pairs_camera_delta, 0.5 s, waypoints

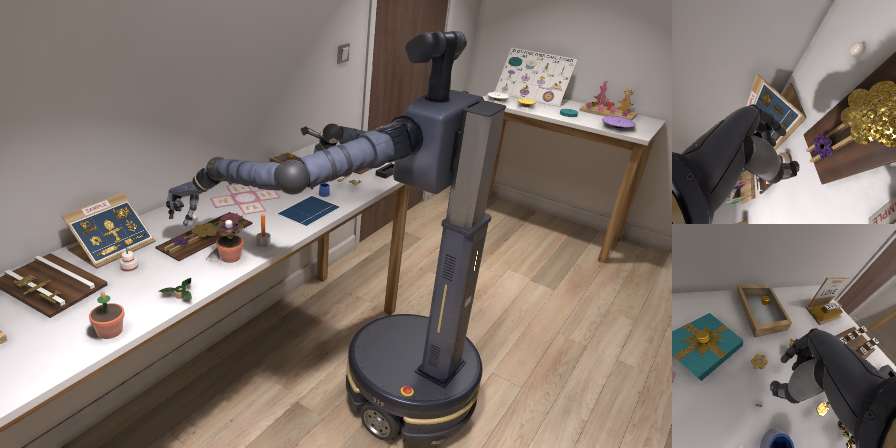R -90 -229 2316, -30 85 44, -3 -46 88, 20, tips 15 22 125, 15 71 126, 6 43 74, -10 40 66, -21 39 59. L -505 -19 1824, -31 95 8, 85 32 -43, 30, tips 15 -15 124, 15 -77 125, 6 -44 74, -10 -40 66, -21 -39 60. Base. Camera 1005, 4 -87 -49

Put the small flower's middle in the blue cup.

R: position x=-4 y=+33 z=-39 rotation rx=+3.6 ry=-2.2 rz=-17.6 grip=-19 thumb thumb_x=+1 thumb_y=+12 thumb_z=-2 index index_x=+1 index_y=-12 index_z=-2 middle middle_x=+0 middle_y=+0 middle_z=+0 ring ring_x=+0 ring_y=+0 ring_z=-1 little little_x=+0 little_y=+0 little_z=+0 | L: position x=+0 y=+0 z=+0 grip=-1 thumb thumb_x=+0 thumb_y=-1 thumb_z=+0 index index_x=+0 index_y=+1 index_z=+0 middle middle_x=+0 middle_y=+1 middle_z=+0 ring ring_x=+0 ring_y=+0 ring_z=+0 little little_x=+1 little_y=+0 little_z=-1
